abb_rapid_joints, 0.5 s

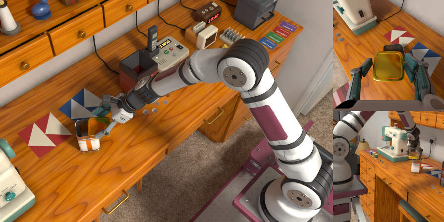R joints 82 40 5 102 -96 -22 -115, 525 -631 921, 52 -44 -73, -64 -77 0, 81. Torso joints 376. Camera 877 -62 1915, -46 -36 -81, -70 71 7
MoveAbsJ [81.8,39.9,5.2,101.9,-96.1,-21.8,-115.5], vmax, fine, tool0;
g_MoveTo 80.5;
Set_torso [375.7];

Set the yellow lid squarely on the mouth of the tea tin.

MoveAbsJ [83.0,42.0,2.8,98.5,-103.1,-27.3,-113.4], vmax, fine, tool0;
g_MoveTo 71.0;
